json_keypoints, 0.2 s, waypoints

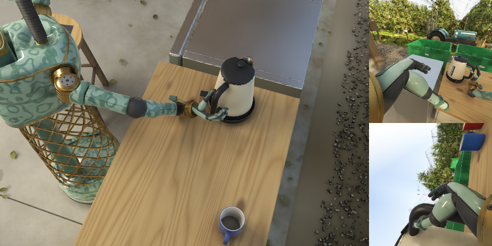R 522 -423 174, 72 -8 69, -5 -100 -6, 64, tips 15 -4 104, 18 73 106, 4 73 106. L 389 42 351, -4 -74 -67, -100 7 -1, 81, tips 13 10 103, 18 -89 104, 3 -89 105. Camera 102 -1013 1300, 21 44 -87, 90 -44 0
{"right": {"points": [435.3, -414.1, 91.4, 523.7, -381.5, 176.8, 519.9, -465.3, 171.3], "thumb": [15.1, -3.6, 103.8], "index": [17.8, 73.1, 105.7], "middle": [3.6, 73.2, 105.6]}, "left": {"points": [394.4, 131.5, 430.4, 339.2, 45.4, 350.0, 439.5, 38.8, 351.0], "thumb": [12.7, 10.3, 103.3], "index": [17.8, -89.0, 104.3], "middle": [3.4, -89.5, 105.3]}}

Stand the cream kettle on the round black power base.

{"right": {"points": [407.4, -426.9, 95.5, 495.7, -397.0, 180.7, 492.2, -475.4, 175.6], "thumb": [13.5, 2.0, 104.6], "index": [17.9, 74.2, 105.6], "middle": [3.5, 74.3, 105.6]}, "left": {"points": [394.7, 130.2, 430.4, 339.4, 44.1, 350.1, 439.8, 37.5, 351.1]}}
